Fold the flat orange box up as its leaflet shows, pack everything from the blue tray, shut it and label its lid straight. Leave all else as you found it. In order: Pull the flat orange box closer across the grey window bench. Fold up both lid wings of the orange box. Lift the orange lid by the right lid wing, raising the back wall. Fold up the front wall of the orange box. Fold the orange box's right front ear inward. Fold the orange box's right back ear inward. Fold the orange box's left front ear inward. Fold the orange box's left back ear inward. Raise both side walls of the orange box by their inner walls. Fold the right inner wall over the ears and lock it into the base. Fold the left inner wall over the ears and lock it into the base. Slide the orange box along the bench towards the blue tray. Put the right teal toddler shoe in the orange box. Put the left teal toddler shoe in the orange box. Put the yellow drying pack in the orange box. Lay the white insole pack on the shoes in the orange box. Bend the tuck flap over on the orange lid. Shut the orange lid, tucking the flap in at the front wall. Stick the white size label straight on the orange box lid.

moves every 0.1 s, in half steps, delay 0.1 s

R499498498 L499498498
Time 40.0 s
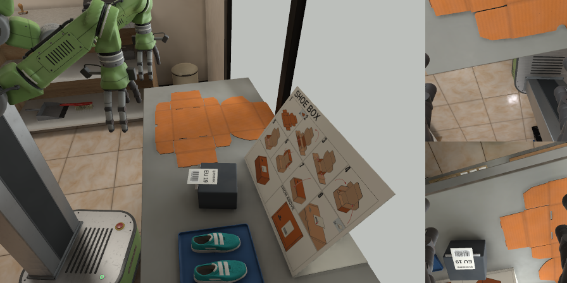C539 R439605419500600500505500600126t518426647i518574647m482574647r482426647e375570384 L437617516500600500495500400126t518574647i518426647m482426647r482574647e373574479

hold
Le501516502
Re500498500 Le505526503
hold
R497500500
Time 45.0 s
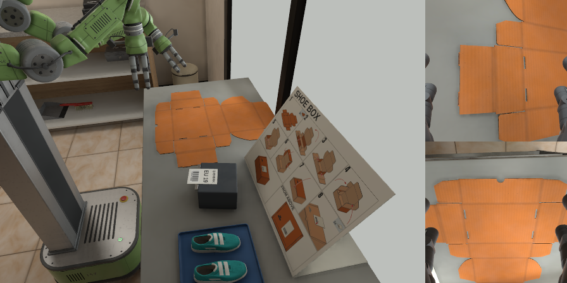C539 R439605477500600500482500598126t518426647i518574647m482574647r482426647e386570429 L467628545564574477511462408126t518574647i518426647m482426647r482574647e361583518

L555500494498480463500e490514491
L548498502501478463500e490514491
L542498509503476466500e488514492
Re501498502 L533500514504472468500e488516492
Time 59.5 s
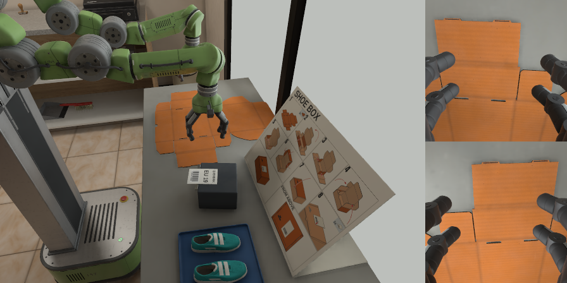C539 R495637435494600497402494484080t518450647i518546647m482546647r482454647e422567424 L477637541493600502598506516080t518550647i518454647m482454647r482546647e406581524

L497498500
Lt500502500
R497502500e504512502 L499502498r500501500
R497512500i500501500m500501500r500499500e504522502 L499512498
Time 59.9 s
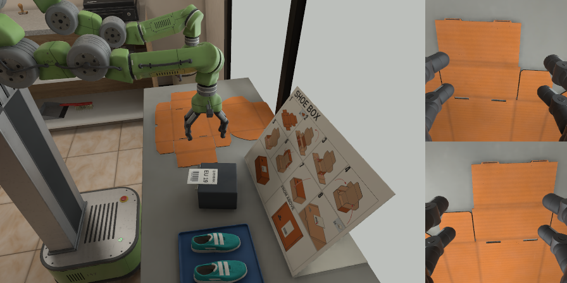C539 R495637435495600497402494484093t518445646i518554647m482554647r482446647e422567424 L477637541494600502598506516093t518555646i518446647m482446647r482555647e406581524

R497528500498500501500e504534502 L497528500
R497542500 L497540500
R497550500e506544501 L497550500e504536502
R500546500e503548500 L500548500e504542502
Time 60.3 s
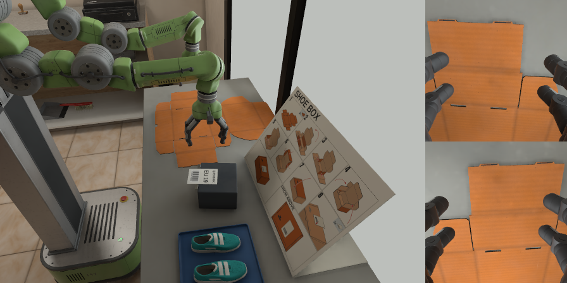C539 R495644435494600496402493484093t518445646i518555647m482555647r482445647e422573425 L477644541493600502598506516094t518555646i518445647m482445647r482555647e406587524

R497542500e502548499 L497542500e504548502
R499522498e502532499 L497522500e504532502
Re503514500
R497498500
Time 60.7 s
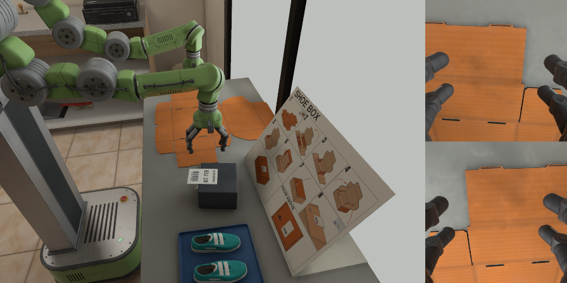C539 R495652435494600496402493484093t518445646i518555647m482555647r482445647e422582425 L477652541493600502598506516094t518555646i518445647m482445647r482555647e406595524

hold
hold
hold
R497520500 L499520498
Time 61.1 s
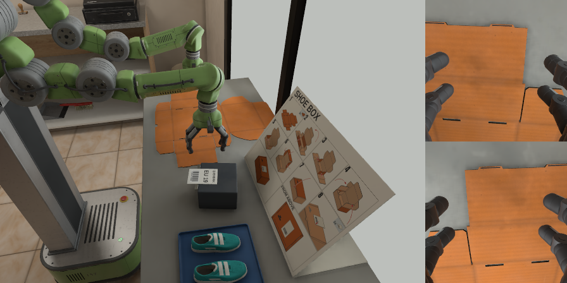C539 R495652435494600496402493484093t518445646i518555647m482555647r482445647e422582425 L477652541494600502598506516094t518555646i518445647m482445647r482555647e406596524

R496540501502502499500 L497538497
R494538502 L495538494
R493524504 L494522492499500498500
R485510507 L491510489
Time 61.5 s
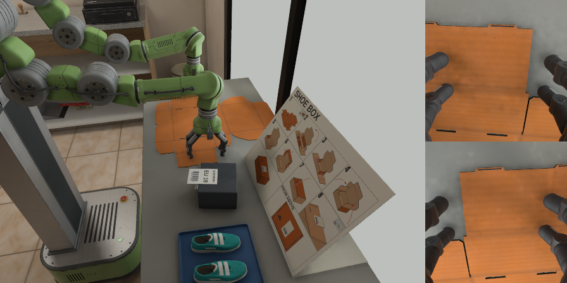C539 R495658435494600497401494485093t518445646i518555647m482555647r482446647e422585425 L477658540493600502598506516094t518555646i518445647m482445647r482555647e405597524

R478508508 L484506487
R470506504 L473504486
R463506499500498503500 L464504488500500503500
R459506495r500505501 L458504491r500496500
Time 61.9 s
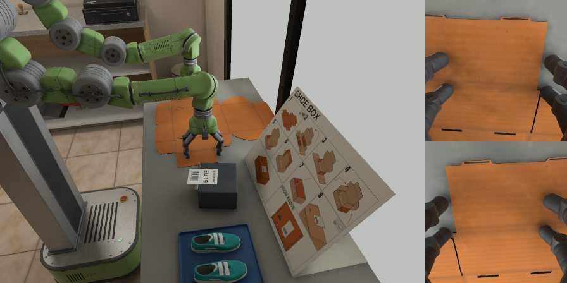C539 R491658436496600497401496485093t518445646i518555647m482555647r482441646e418587424 L474659538495600501598505517094t518555646i518445647m482445647r482558646e402600523

R457506492r500506501 L457502492r500495501
R457504492498498504500r500508501 L457502492r500494501
R458504493 L457502492r500494501
R458504493r500509502 L457504492500498503500r500494501
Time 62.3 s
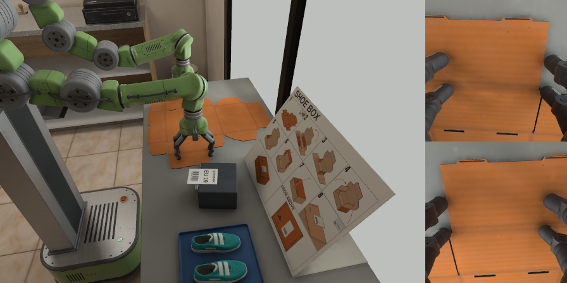C539 R483658435496600497401496484094t518445646i518555647m482555647r482442646e410590423 L465659536495600501598505517094t518555646i518445647m482445647r482557646e394603521

R458506493 L458504493r500494501
R460506492r500508502 L457504492r500494501
R457506492498498504500r500509501 L457504492r500494501
R457506492r500509501e471496496 L457504492e485506497
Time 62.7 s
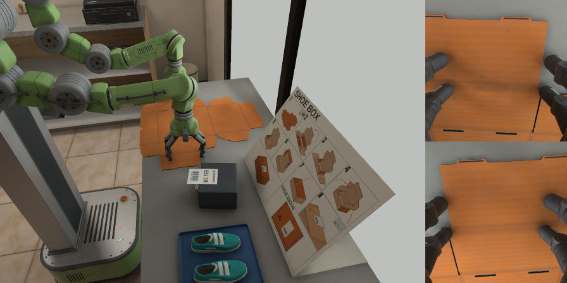C539 R476658434496600497401496483094t518445646i518555647m482555647r482443647e403591422 L457659535495600501598505518094t518555646i518445647m482445647r482556646e386606520

R461506494r500509501 L460504492r500494501
R473506496 L472504495
Lr500494501
hold
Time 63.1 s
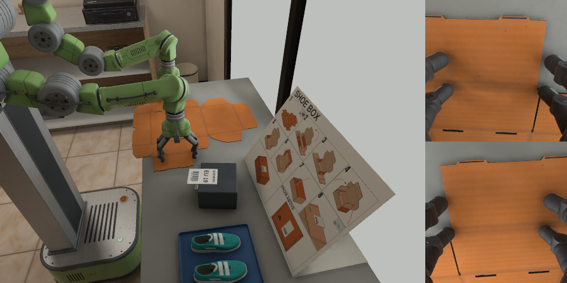C539 R470658433496600497402496483094t518445646i518555647m482555647r482445647e396591421 L451658533495600501598505518094t518555646i518445647m482445647r482555646e379608518

hold
R517488499 L516486507
R541472499 L540470514
R572470508r500500501 L572468518r500499500
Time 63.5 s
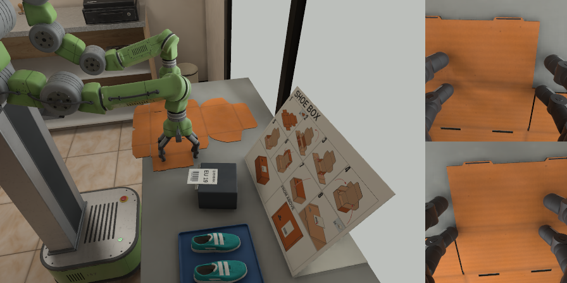C539 R472657432495600497402495483094t518445646i518555647m482555647r482450647e398590421 L453657535494600501598506518094t518555646i518445647m482445647r482551647e381607519

R588480518r500495500 L590480514r500504499
R596488524r500494499 L598488512
R597492529 L600494508
R594498531 L599496503r500502500
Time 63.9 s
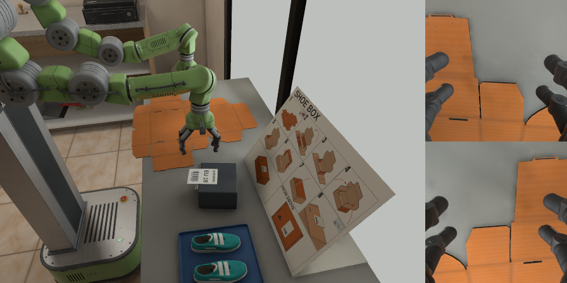C539 R491653436493600496402493483094t518445646i518555647m482555647r482446647e416585424 L473653538492600501598507518094t518555646i518445647m482445647r482554647e399599522

R585500530 L591498500
R552498519e557488515 L557498499e548466504
R516498507 Le520488502
L496498498500498497500
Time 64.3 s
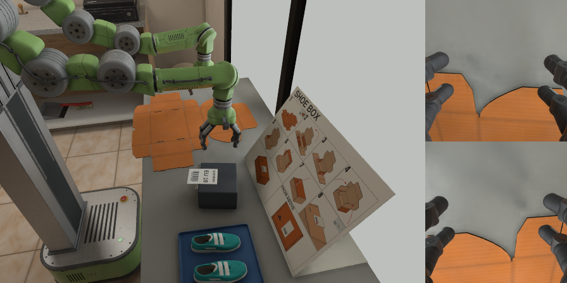C539 R506654442493600496402493483094t518445646i518555647m482555647r482445647e435578429 L489654538492600501598507517094t518555646i518445647m482445647r482555647e416589524

hold
hold
hold
hold
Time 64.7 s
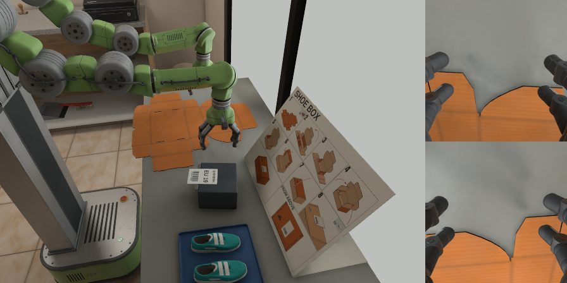C539 R506653442494600497402494483094t518445646i518555647m482555647r482445647e434580429 L488653538493600501598506518094t518555646i518445647m482445647r482555647e416589524

R502500499 L500500500
R500498500 L498500501
hold
L497498500
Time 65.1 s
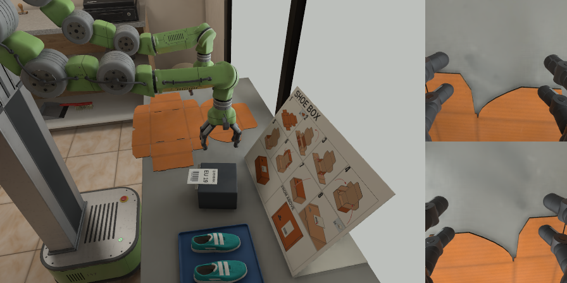C539 R507654442494600497402494483094t518445646i518555647m482555647r482445647e434579429 L489654538493600501598507518094t518555646i518445647m482445647r482555647e416589524

hold
hold
R501510502 L498508501
R503520503500498500500 L498518501
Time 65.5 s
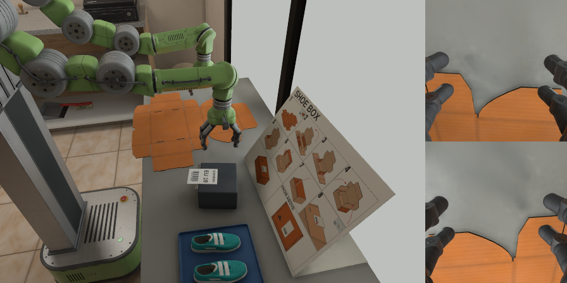C539 R507654442495600497402494483094t518445646i518555647m482555647r482445647e434579429 L489654538493600501598506518094t518555646i518445647m482445647r482555647e416589524

R503522503 L498524501500498500500
R501520504 L499520498
R499512511 L499514490
R493506516 L500504482
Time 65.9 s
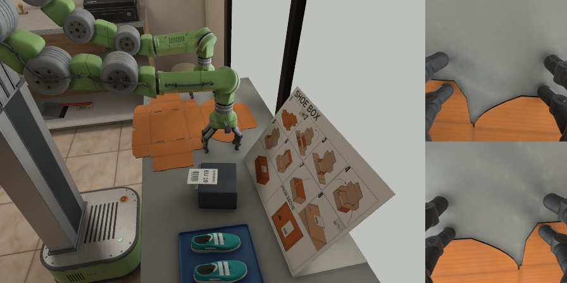C539 R508658443495600496402494482094t518445646i518555647m482555647r482446646e436580429 L489658538493600501598506519094t518555646i518445647m482445647r482555646e417590524

R491500518 L499498480
R493492516 L500490484
R494480515501498502500 L502478483
R491466518504496502500e498500504 L501466479494502499500
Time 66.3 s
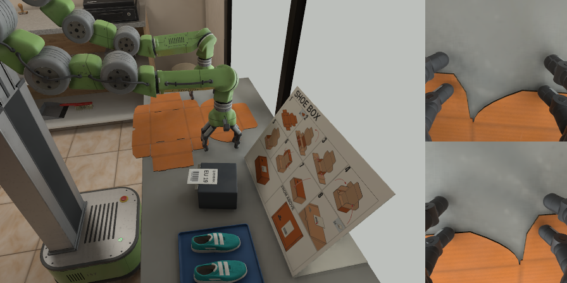C539 R508657445495600496402494483094t518445646i518555647m482555647r482445646e436580431 L490658536493600502598506521094t518555646i518445647m482445647r482555647e417590523

R489458525510496502500e497502503 L500458472490504498500
R486458533513494503500e501492504 L501458463487506497500e505492496
R485462544514492504500r500501501e502488509 L504460452486508499500e509488492
R485474551514492507500e505490512 L506472445484508500500e511486491
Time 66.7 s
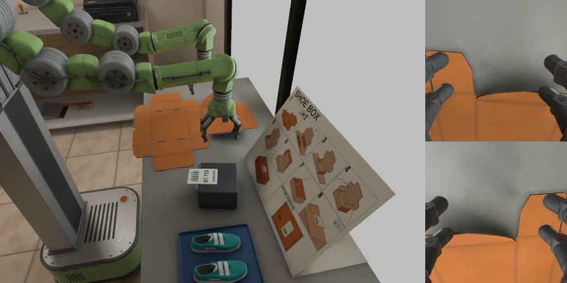C539 R506648449495600501401496484094t518445646i518555647m482555647r482443646e435580431 L490649532496600497597505522094t518555646i518445647m482445647r482556646e417589523

R488484557514494507500e507492515 L509484443484506500500r500498501
R484498562514496507500r500502501e504494517 L510498437486506502500r500498501
R483514561512496505500r500502501e504500517 L507514437487504500500r500498501e514496488
R485522557510498502500e505502519 L507522442489502499500e510496484
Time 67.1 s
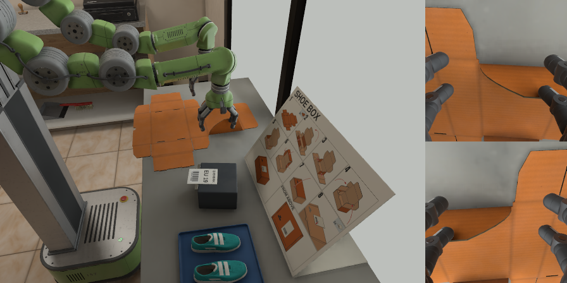C539 R504646461492599510402494482093t518445646i518555647m482555647r482445647e434579433 L493646520496599487598506519094t518555646i518445647m482445647r482555647e418588520

R486534548504498502500e503498510 L505534449494502499500e509502482
R488542539497498500500 L502542459504502502500
R490538529483500496500r500502500 L503538469517500504500
R492530522474500493500 L502528477527500504500r500498500
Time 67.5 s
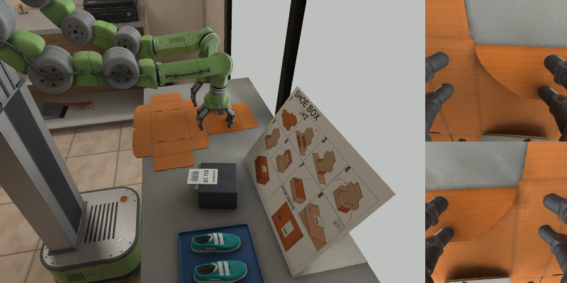C539 R502654471492599510402494481093t518445646i518555647m482555647r482444647e435580438 L494654510496599487598507518094t518555646i518445647m482445647r482555647e419588516

R495516509481498495500 L500514487520500502500
R494506502492498499500r500501500
hold
hold
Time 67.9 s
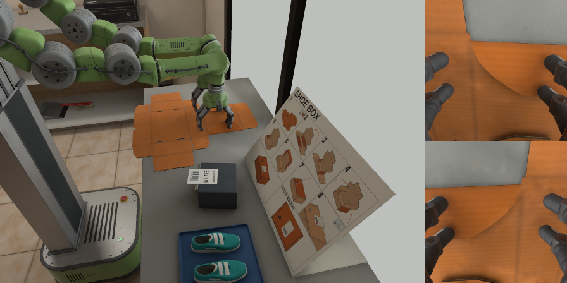C539 R502656473495600500402495481094t518445646i518555647m482555647r482445646e435579443 L495656508495600498598505520094t518555646i518445647m482445647r482555647e421587511

R496478498504500505500 L497478503496502501500r500499500
R495450494509500505500 L494448505490502501500
R500420487511500504500 L496418511489500499500
R497412484510500502500t500503500i500498500m500498500r500502500 L486410512492500499500r500501500
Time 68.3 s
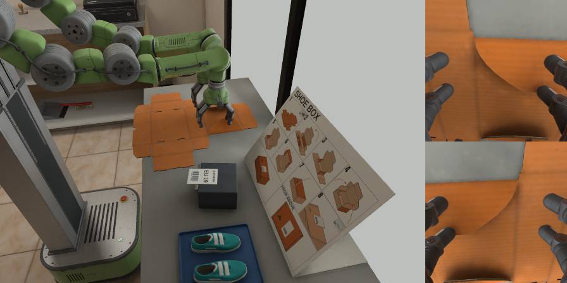C539 R502650472494600504402494481094t518445646i518555647m482555647r482446647e434578442 L495649509495600494598506519094t518555646i518445647m482445647r482554647e420587512

R500438487506512501500t500505501i500493501m500493501r500508501 L455430499501498502500
R501478492501524502500t500512500i500483500m500483500r500518500 L425462485511496504500
R502496493498530501500t500501500i500499500m500499500r500501500 L423484476514486504500
R503498495498530501500t500500499i500499499m500499499r500500499 L435492476511474504500
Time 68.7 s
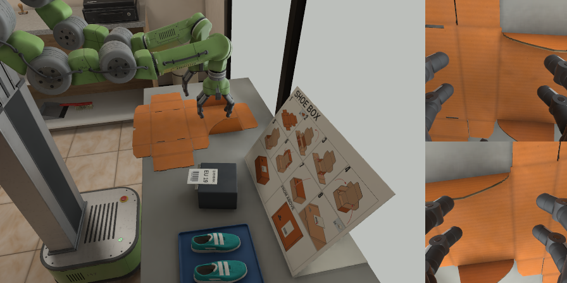C539 R503640470494599508400494492075t518453647i518545647m482545647r482457647e433576439 L485637508496600496598505522094t518555646i518445647m482445647r482555647e413588512

R502502496499530498500t500499500 L448498478507468505500
R502502496499530498500t500503500i500497500m500497500r500502500 L458502481503466503500
R502500496499530498500t500505500 L466504481501466502500
R502500496499530498500t500507500i500490500m500490500r500511500 L469506484501466502500
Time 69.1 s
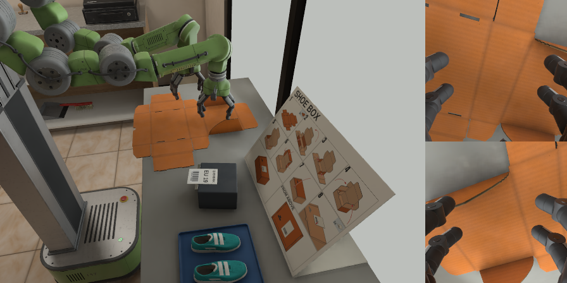C539 R504640470496600508401495515077t518453647i518546647m482546647r482455647e433578438 L475637503495600499590505544094t518555646i518445647m482445647r482555647e404593510

R502502496499530498500t500515499i500477497m500477497r500524497 L472504485503466500500
R502500496499530498500t500503500i500497500m500497500r500503500 L473506483502468499500e479506494
R502500496497530500500t500503500i500497500m500497500r500502500 L473506483500468500500e479504497
R500500497497530500500t500501501i500505501m500505501r500494501 L472506485500466500500e481506495
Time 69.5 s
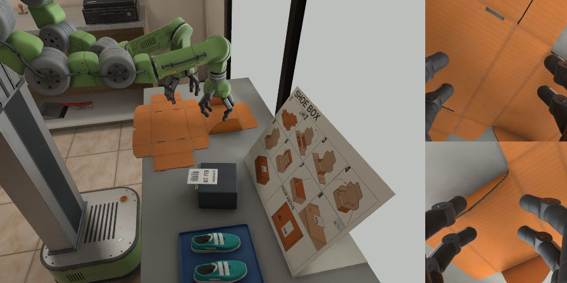C539 R505640469498600508407496537055t518463646i518533646m482533646r482468646e432579438 L469638500496600500576503565094t518555646i518445647m482445647r482555647e398596508

R500502497499530498500t500503500 L472506485500466500500e481508495
R502500496499530498500t500502500i500498500m500498500r500502500 L474504485502466499500e479506497
R502500496499530498500t500502500i500497500m500497500r500503500 L474504485502468499500e479508497
R502500496499530498500t500508499i500487498m500487498r500513498 L473506483500468500500e480510498
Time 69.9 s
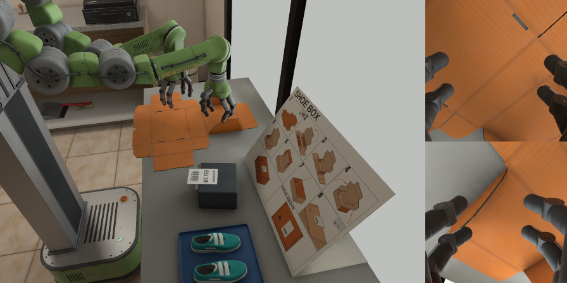C539 R505641468500600507418497557054t518465646i518535647m482535647r482466647e432580438 L464640496497600499557502582094t518555646i518445647m482445647r482555647e393597508

R500502497500530500500t500505500i500496500m500496500r500504500 L473506483500466500500e479508499
R502500499500530500500t500506499i500492499m500492499r500508499 L474504485502466499500e477506498
R503500497499530498500t500514497i500482495m500482495r500518495 L474504485502468499500
R502502496499530498500t500504501i500497501m500497501r500503501 L473506483500468500500
